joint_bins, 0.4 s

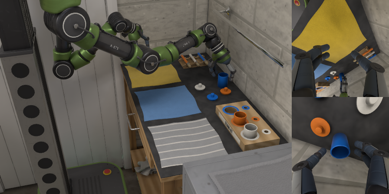R joints -23 46 54 -38 -81 -95, 755 -3 859, 20 13 -97, -54 84 0, 71, tips 0 -45 145, 12 43 147, -12 43 147. L joints -4 -15 147 -28 -81 -140, 428 252 919, 34 0 -94, 72 64 26, 54, tips 0 36 146, 12 -35 146, -12 -35 146. Torso joints 543. Base. Camera 112 -1330 1649, 17 83 -53, 97 -22 -5

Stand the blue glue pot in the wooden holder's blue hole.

128 128 128 128 128 128 143 128 128 128 128 128 128 128 128 128 128 128 128 128 128 128 109 128 128 128 128 128 128 128 128 128 128 128 128 128
